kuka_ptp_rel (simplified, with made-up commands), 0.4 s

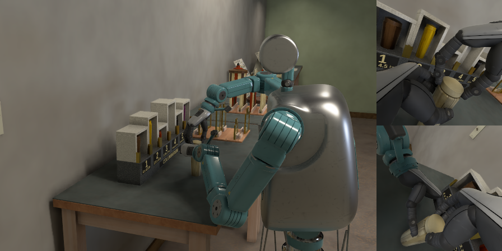R joints 118 66 -108 125 86 -48 13, 463 -197 138, 0 0 -100, 66 75 0, 35, tips 15 22 124, 21 72 125, 3 72 125. L joints 35 0 -54 104 8 -45 89, 463 -193 98, 0 -93 -38, -100 0 0, 38, tips 15 -21 124, 21 -74 126, 4 -74 125. Torso joints 237. Base. Camera -9 1319 612, 31 -92 -25, -95 -32 1

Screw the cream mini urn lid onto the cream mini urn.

R: PTP_REL {A1 -0.12, A2 -6.97, A3 1.60, A4 9.21, A5 -23.87, A6 -22.72, A7 57.70}
R: GRIP(20.0)
L: PTP_REL {A1 0.19, A2 -0.09, A3 0.06, A4 0.42, A5 -0.01, A6 -0.53, A7 0.02}
L: GRIP(23.6)
SET_torso({t1 -2.5})
